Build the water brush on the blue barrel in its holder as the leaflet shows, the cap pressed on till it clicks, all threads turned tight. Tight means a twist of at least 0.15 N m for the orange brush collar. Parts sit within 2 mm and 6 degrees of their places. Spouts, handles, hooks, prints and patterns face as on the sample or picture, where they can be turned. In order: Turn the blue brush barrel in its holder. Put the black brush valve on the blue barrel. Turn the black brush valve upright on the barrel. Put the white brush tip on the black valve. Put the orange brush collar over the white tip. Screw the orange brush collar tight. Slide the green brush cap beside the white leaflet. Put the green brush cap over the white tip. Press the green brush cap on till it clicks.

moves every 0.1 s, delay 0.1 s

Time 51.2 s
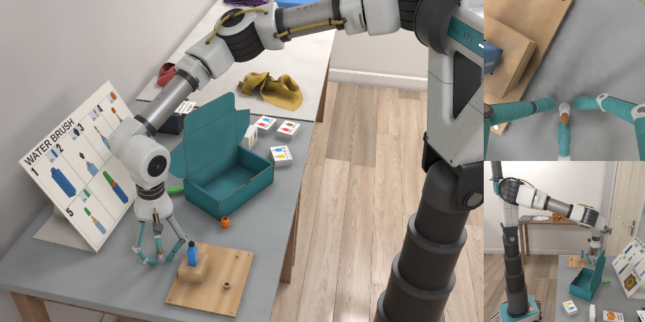C536 R449718450500600500403500524025t500482699i517510699m484509699e498605513

hold
Rt500504500i497498500m504498500
hold
Rt500504501i497498501
Rt500504500i497498500m504498500
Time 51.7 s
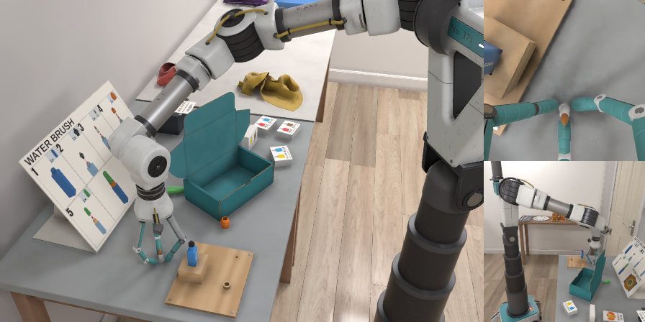C536 R449718450500600500403500524017t500486699i514508699m488507699e498605513

Rt500504500i496498500
Rt500505500i496497500m503498500
Rt500504500i496498500m503498500
Rt500499500i500499500m504498500
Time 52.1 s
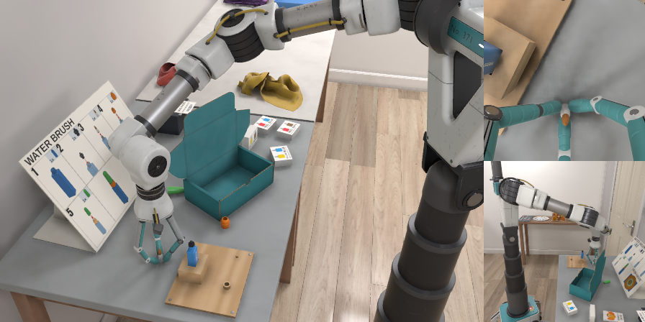C536 R449718450500600500403500524009t500490700i510506700m491506700e498605513

Rt500503498i495497498m504497498
Rt500508497i490494496m509495496
R501498500t500509497i489494495
R501496500
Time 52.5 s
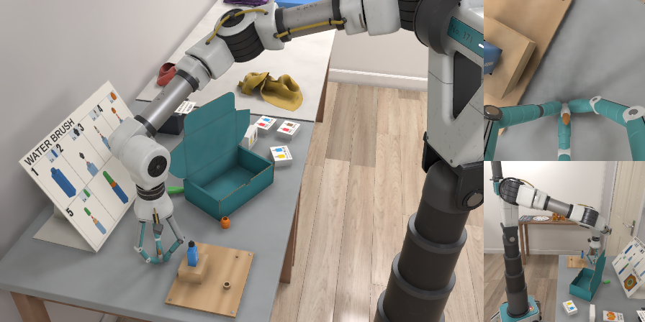C536 R449718450500600500403500524007t500491699i510506699m492505699e498605513

R502490499
R502482499
R503472498
R505461498
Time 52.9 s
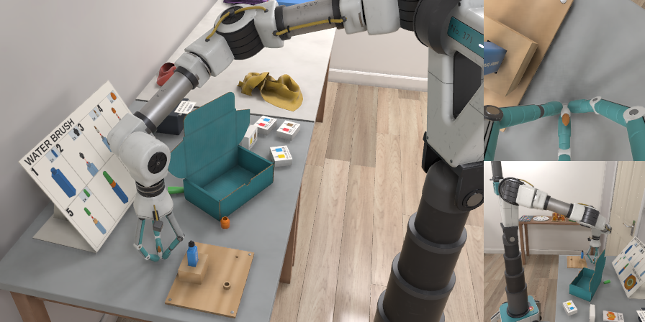C536 R449713450500600500403500524007t500491699i510506699m492505699e497602514

R508451495e497472513
R513444493
R519443489
R527445485
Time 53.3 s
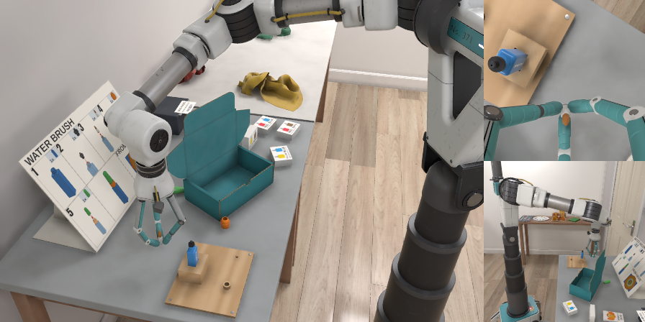C536 R451700448499600500403499524007t500491699i510506699m492505699e497595518

R533455482
R537467480
R537482480
R533494482
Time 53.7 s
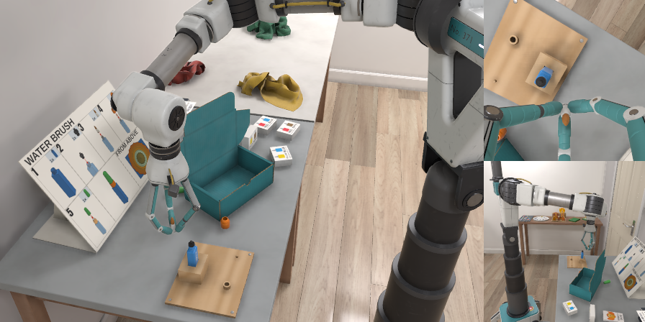C536 R463685442499600500403499524007t500491699i510506699m492505699e496587520

R526502486
R518505490
R510505494i490493496m509495496
R506503497
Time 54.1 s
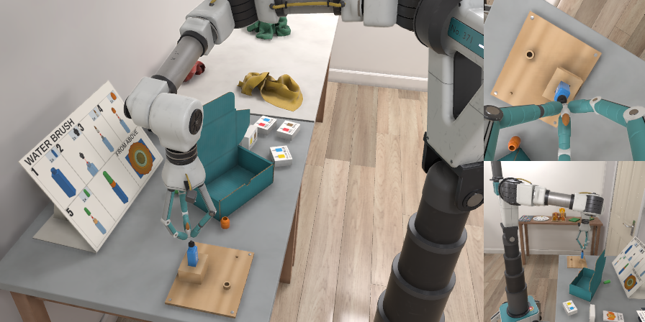C536 R469687438500600500403500524007t500491699i510506699m492505699e496588519

hold
hold
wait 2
R501501500
R502503501499500500500
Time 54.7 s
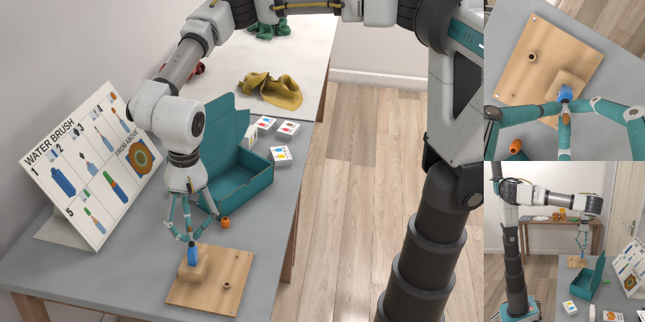C536 R470687438500600500403500524006t500491699i510506699m493504699e496588519

R502506501
R502507501499500501500
R502508500
R502508500
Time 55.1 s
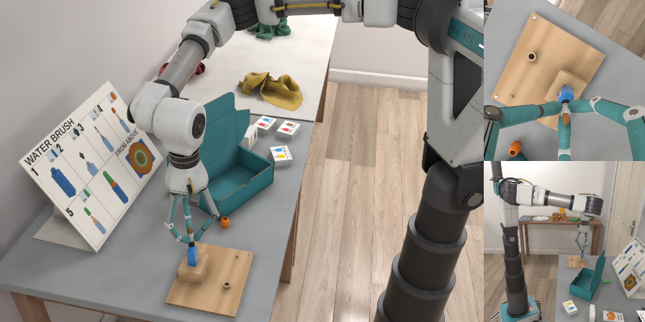C536 R470689439500600499403500524006t500491699i510506699m493504699e496589520

R502506500
R501504499
R501502499i491492496m508496497
hold
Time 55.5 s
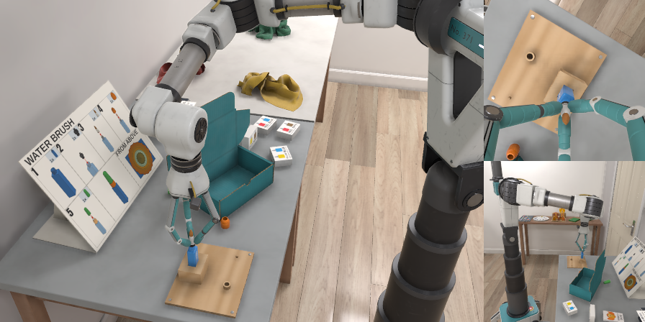C536 R470692439499600499403499524006t500491699i510506699m493504699e496590520

hold
Ri489494496
hold
hold
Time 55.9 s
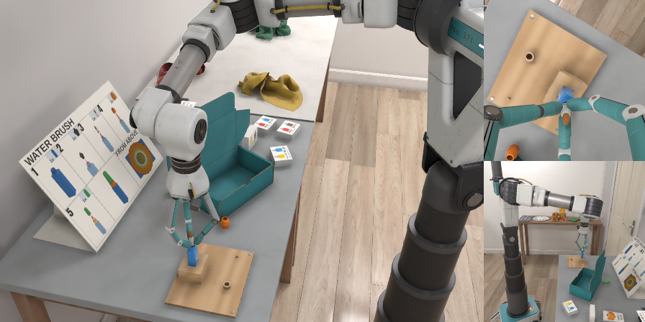C536 R470692439499600499403499524007t500491699i511504699m493505699e496590520

Rt500503499i494498498m504498498
Rt500499500i500499500m501500500
Ri501500500m499500500
Rt500499500i502500500m499501500
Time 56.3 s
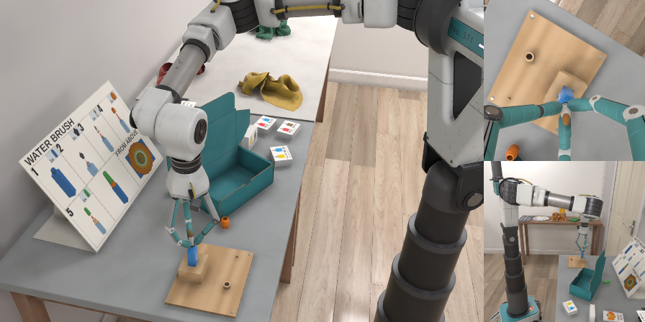C536 R470692439499600499403499524009t500490699i512505699m492505699e496590520

Rt500498500i502501500m498501500
Rt500497500i502501500m498501500
Rt500491500i506505500m492504500
Rt500489500i508506500m489506500
Rt500491500i506505500
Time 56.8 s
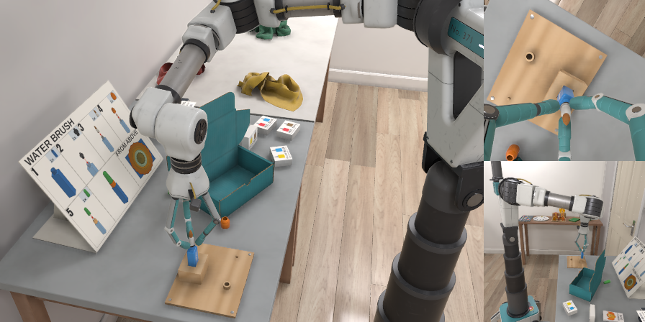C536 R470692439499600499403499524023t500482699i517508699m486508699e496590520

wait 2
Ri500501500
R502498499
R502495499
R501490499
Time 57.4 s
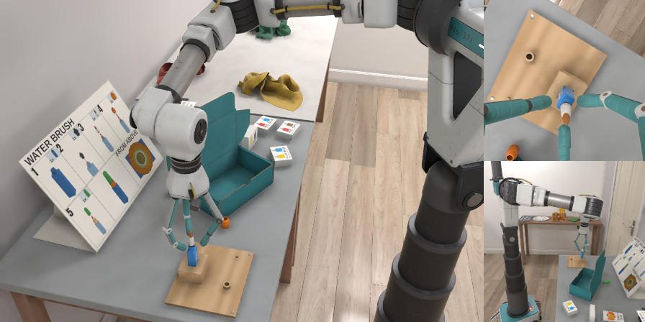C536 R470692439499600499403500524036t500476699i521512700m479512699e496590520

R501484500
R501478500500501500500
R501474500500502500500
R501474500500505500500
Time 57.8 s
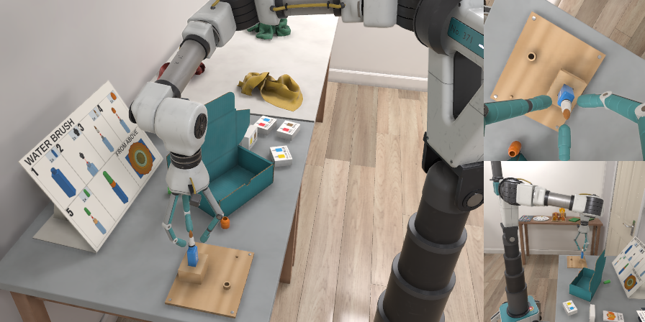C536 R470687439499600499403500524036t500476699i521512700m479512699e496588521

R502477501500509500500
R503481503500514500500
R504486507500519500500
R507490512501522499500
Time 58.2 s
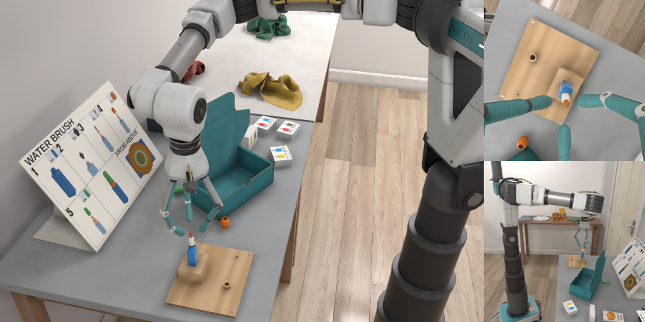C536 R470680440499600499406499535036t500476699i521512700m479512699e497585523

R509495518501524499500
R512499525500524499500e510497523
R514504531500525500500
R517509537500525500500
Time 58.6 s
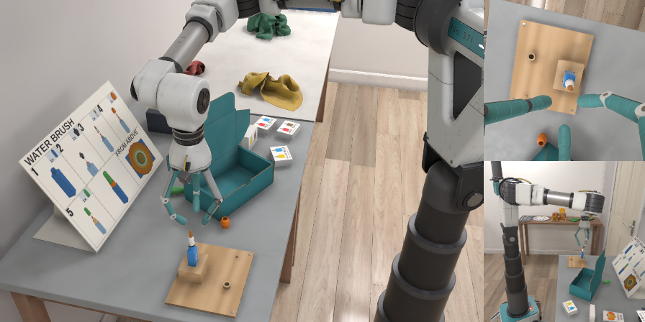C536 R473679446500600499418500558036t500476699i521512700m479512699e500584530

R519515542500525500500
R521522546501524499500
R521528548501524499500
R521535548501523500500
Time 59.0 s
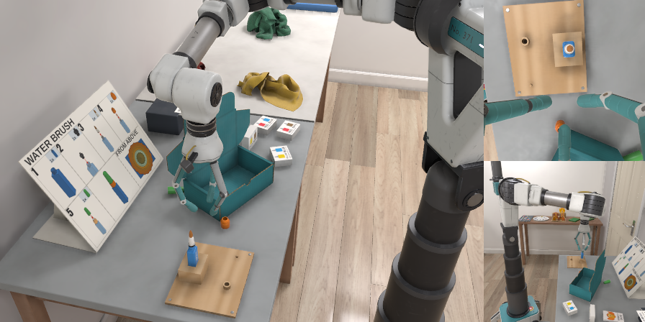C536 R478684460500600500437500578036t500476699i521512700m479512699e507586542

R520542546500522500500
R518546539500520500500
R515546532500518500500
R511540522501514500500
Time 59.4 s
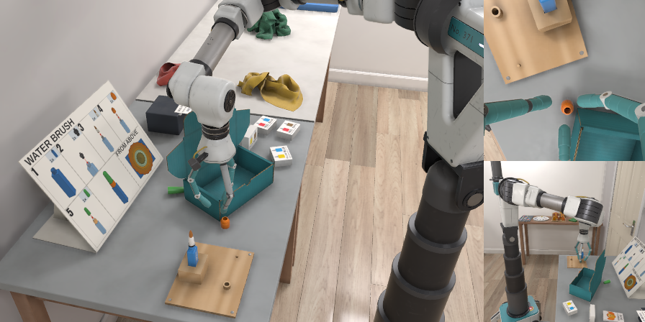C536 R484698474500600500458500591036t500476699i521512700m479512699e514591551

R507531514501510500500
R505520507500507500500
hold
R502504501
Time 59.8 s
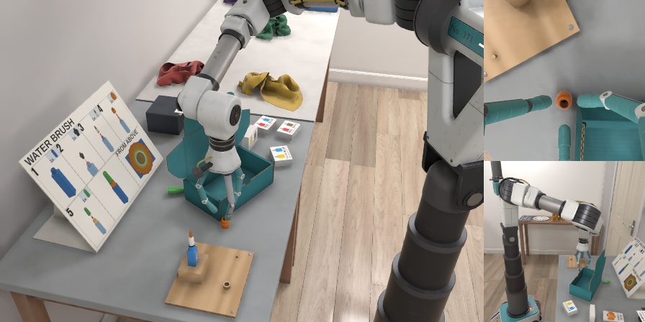C536 R486708479500600500469500595036t500476699i521512700m479512699e516594552

hold
hold
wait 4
R501498498
Re498496499
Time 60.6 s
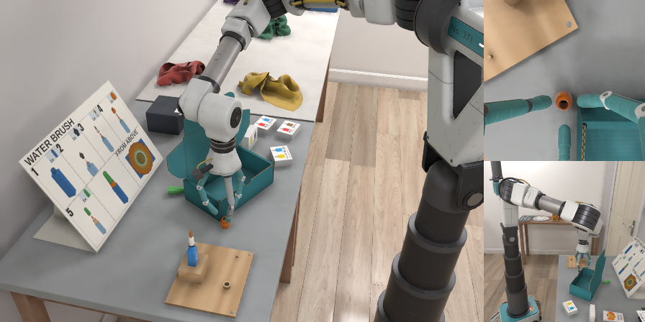C536 R486709479500600500470500595036t500476699i521512700m479512699e516594552

hold
hold
hold
hold
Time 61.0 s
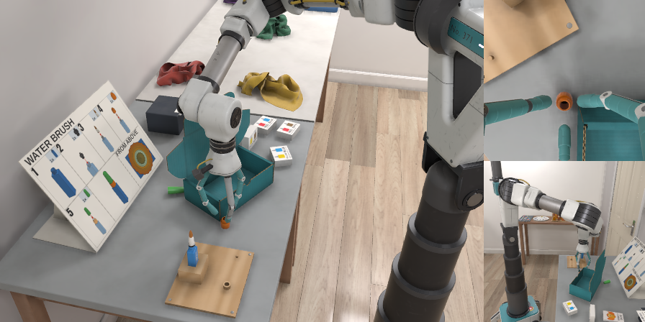C536 R486709479500600500470500595036t500476699i521512700m479512699e515593551

R501502500
R501507499
R501515499
R502520499
R502520499
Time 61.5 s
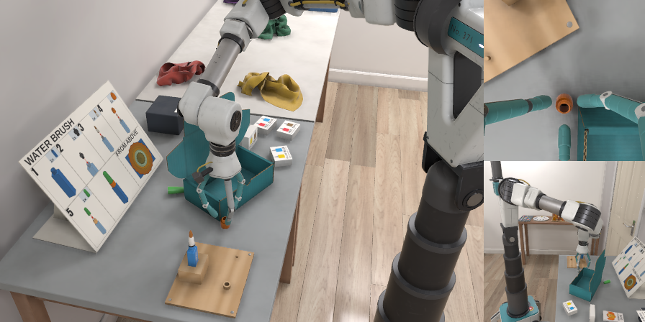C536 R486712479500600500470500595036t500476699i521512700m479512699e515594551

R502516499
R501509499
hold
hold
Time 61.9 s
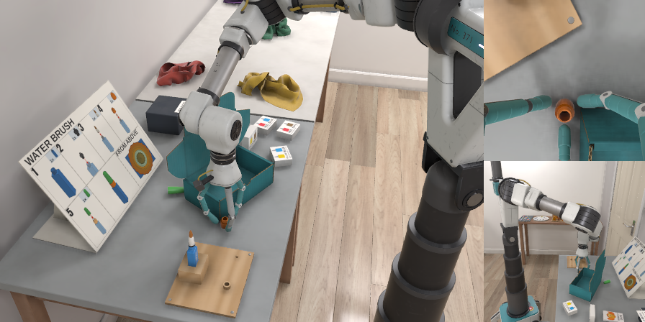C536 R486717479500600500470500595036t500476699i521512700m479512699e514597549

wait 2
Rt500504501i496498500m503498501
hold
Rt500505500i496498500m504498500
Rt500506500i496497500m505497500
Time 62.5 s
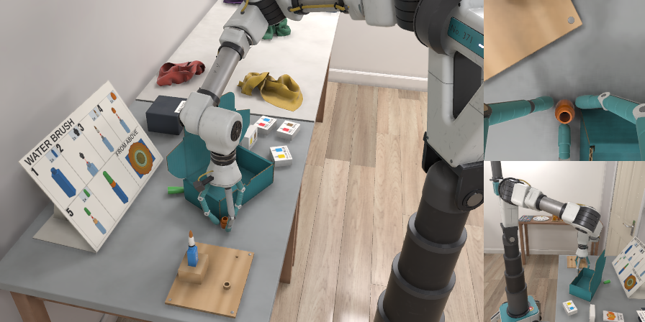C536 R486717479500600500470500595029t500480700i518510699m482511700e514597549

Rt500506500i496497500m505497500
Rt500505500i496497500m504497500
Rt500502499i498499499m502499499
Rt500509496i489494495m512493495
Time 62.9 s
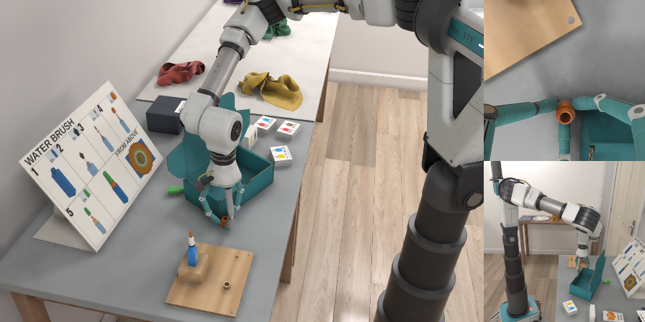C536 R486717479500600500470500595020t500485700i515508700m485509700e514597549

Rt500517493i479488491m521488491
Rt500521492i474485488m526485488
R501498499m526484488
R501496499501499500500t500519493
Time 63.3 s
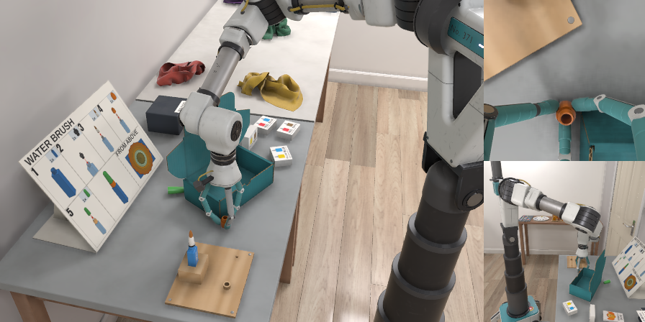C536 R486717479500600500470500595017t500487698i514508699m487508699e514597549

R501491499501498500500
R501486498500495500500
R501480498500491500500
R501475497500486500500
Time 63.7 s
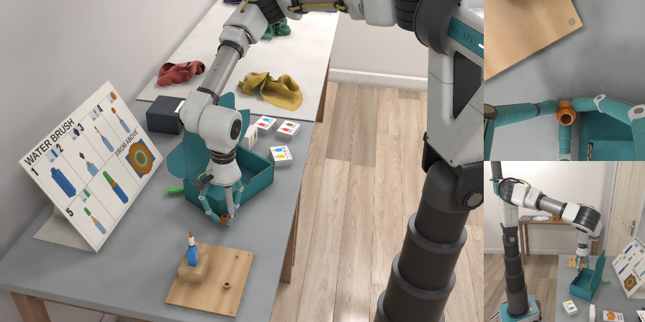C536 R486714478500600500467500594017t500487698i514508699m487508699e514596549

R499472495500481500500
R498471493500478500500
R498471491500476500500
R497471489500475500500
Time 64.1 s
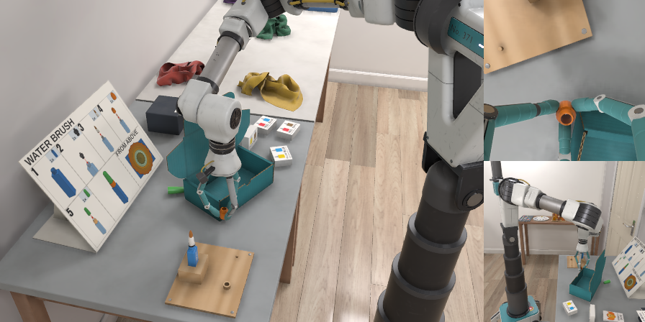C536 R485706477500600500448500585017t500487698i514508699m487508699e514592550

R497471487500475500500
R495472485500475500500
R494473484500475500500
R494474482500475500500
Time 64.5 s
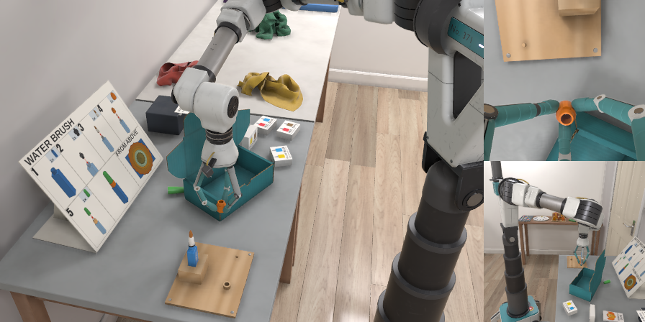C536 R484697473500600500426500568017t500487698i514508699m487508699e512589549

R494475481500475500500e490488489
R493476479500475500500e489490487
R493478479500475500500e489491486
R492479478500474500500
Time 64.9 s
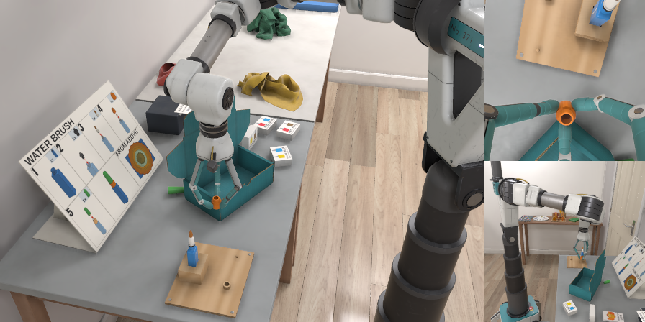C536 R481690467500600500411500545017t500487698i514508699m487508699e509585545

R492479477500474500500
R492480476500475500500
R492481476500475500500
R491483475500475500500
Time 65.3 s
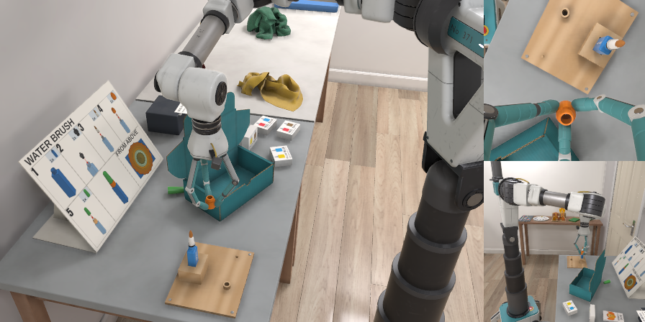C536 R479684460500600500402500518017t500487698i514508699m487508699e505583539

R490484475500475500500
R491485474500475501500t500518494m527485488
R491486473499475501500
R491487473499475501500
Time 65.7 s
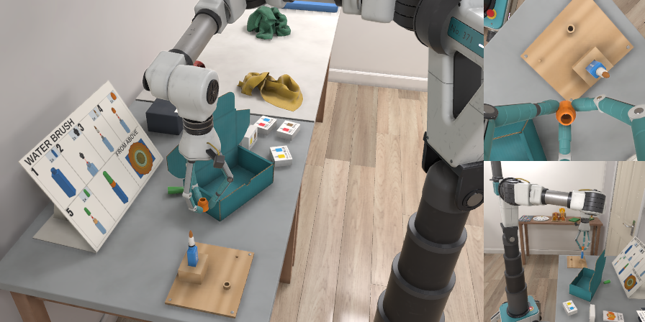C536 R475679452500600500401500490017t500487698i514508699m487508699e501582533

R490490473500475500500
R490494474500475500500
R491499476500477500500
R493503479500480501500e493500483
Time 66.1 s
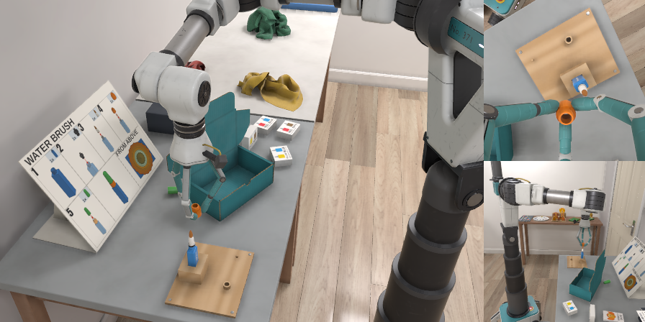C536 R472676444500600499407500462017t500487699i514508699m488509699e497582525

R495505485500485501500
R497506490500490501500
R499505494500494500500i473486489m525484488
hold
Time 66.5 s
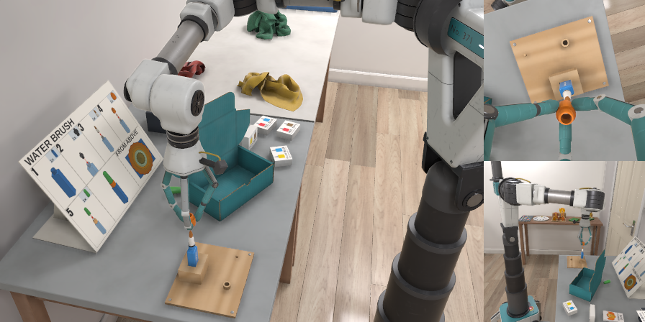C536 R470678439500600499414500448017t500487699i514508699m488509699e496582521

R501500499
hold
hold
hold
R502502499500500502500
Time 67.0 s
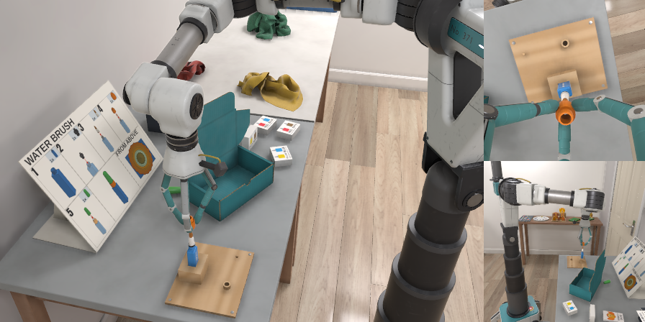C536 R469679439500600499416500446017t500487699i513508699m487508699e496582521

R503506499500500504500
R504513499500500504500
R504518499500500504500m527485487
R503522499
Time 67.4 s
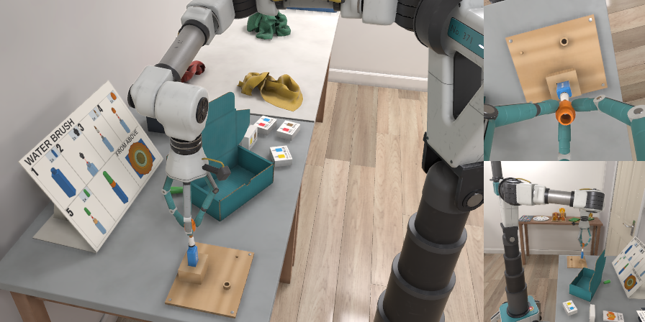C536 R470682439496600499416497446017t500487699i513508699m487508699e496583521

R503524499
R502522499
R501519499
R501516499501500499500
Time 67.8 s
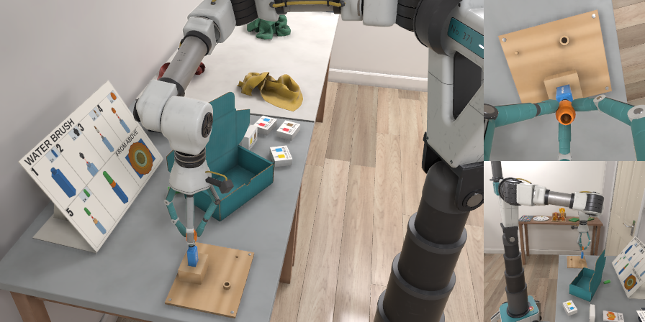C536 R470690439495600499416496446017t500487699i513508699m487508699e496587520

R500512499501500497500
R500509499501500496500t500518494i474485488
R500506500
R501503500500500498500
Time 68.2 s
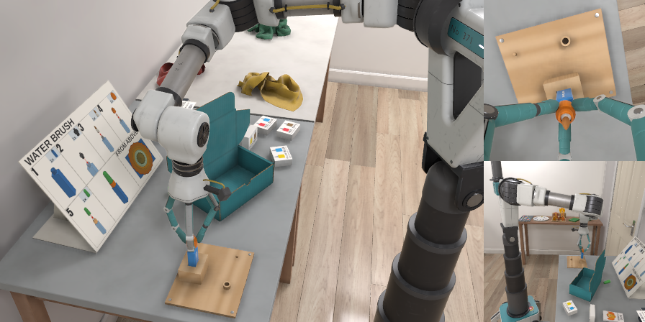C536 R470693439499600500416499446017t500487699i514508699m487508699e495589518

hold
hold
R501501499
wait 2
R501501500500514500500t500509497i487492495m514492495
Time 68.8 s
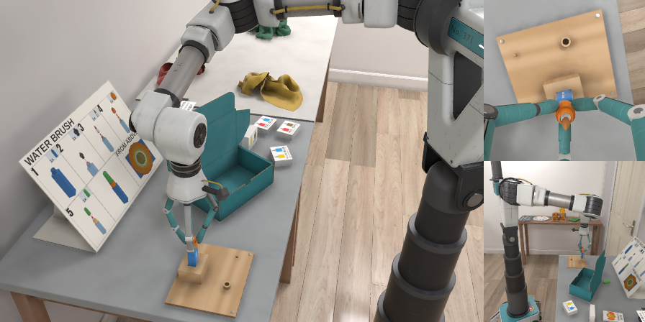C536 R470693438500600500416500446017t500486699i514508699m487508699e495590518

R502501500500530500500t500501500i500500501m500500501
R502501499500548500500t500501500i499500500m501499500
R502501499500560500500m501499500
R501501499500567500500e501503501
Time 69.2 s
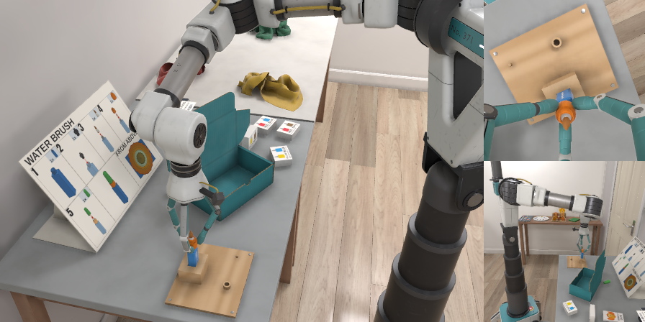C536 R470694439500600500403500477020t500485699i516508700m486509700e496591518

R501500499500570500500m502498499
R501500499500572500500i497499499
R502500499500572500500m503497499
R501500499500572500500t500503499i496499499m503497499
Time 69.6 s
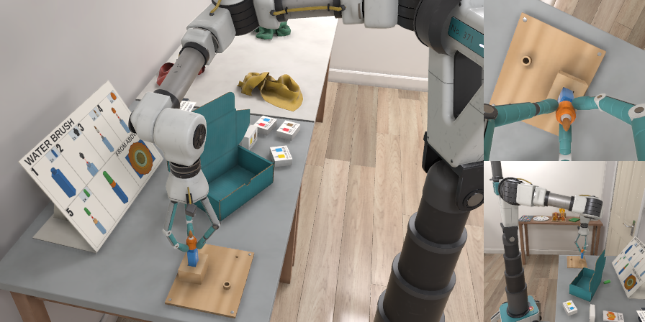C536 R470694438500600500414500551020t500485699i515508699m486509700e496592518

R501500499500572501500
R501500499500572501500i495498499m504496499e501503502
R501500499500571500500t500503499
R501499499500571500500i494498499m504496498
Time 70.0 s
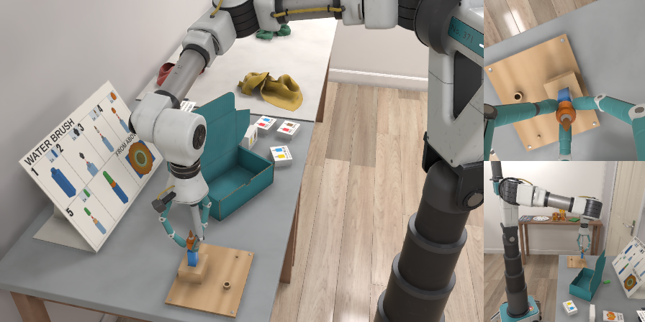C536 R470694438500600500476500597020t500486699i515508699m486509700e496593518

R501500499500572500500t500504499
R501500500500572500500m505495498
R501500500500572500500i493498498
R501499500500572500500t500505499
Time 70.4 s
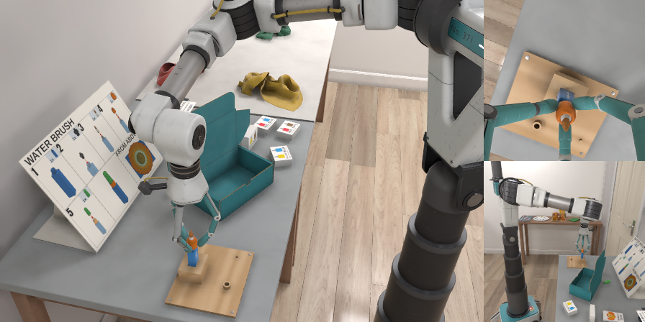C536 R470694438500600500553500585019t500486699i515508700m486509699e497595519

R501499500500572500500i492498498e501503501
R501500500501571500500m506495498
R501500500501571500500i492497498
R501500499500571500500t500506499m507495498
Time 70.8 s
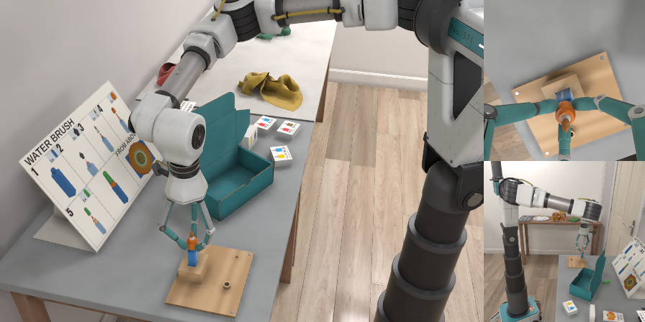C536 R469694438500600500597500522019t500486699i514508699m486508699e497596519

R501500499500572501500
R502499500500572500500t500506498m508495497
R502500500500572500500i492496497
R502500500500572500500t500507497m509495497e502505502
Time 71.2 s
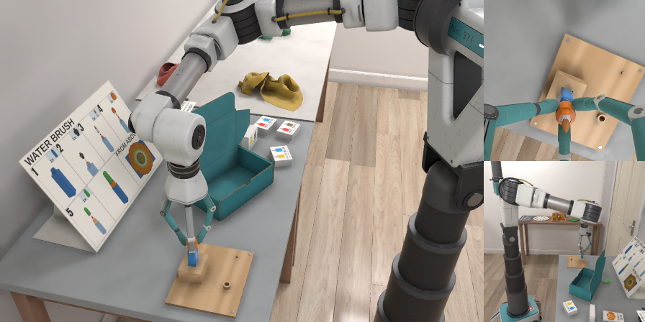C536 R469694438500600500584500446019t500486699i514508699m486508699e498598519

R502500500500570500500t500507498i491496497
R502499500500564500500m509494497
R502499499500554500500t500507498
R501499499500537500500m510494497
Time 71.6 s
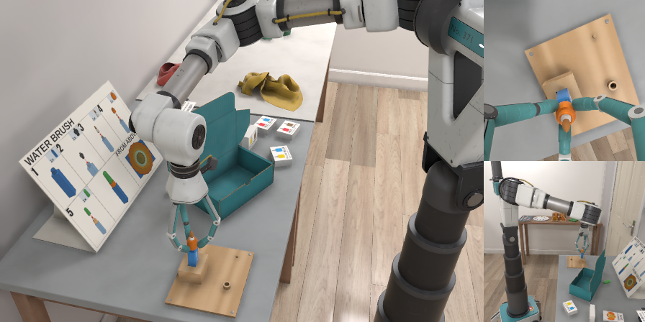C536 R470694439500600500525500403018t500486699i514508699m486508699e498599520

hold
Rt500508498i490495497m510493497
hold
Rm511493496
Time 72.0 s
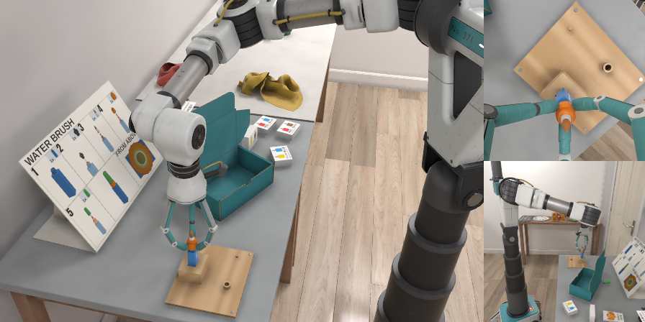C536 R470694439500600500501500400018t500486699i514508699m486508700e498600520

hold
Rt500502498i495498497m506496496
Rt500500498i496498497m505497497
Rt500499498i497499497m504497497
Ri498500498m503498498
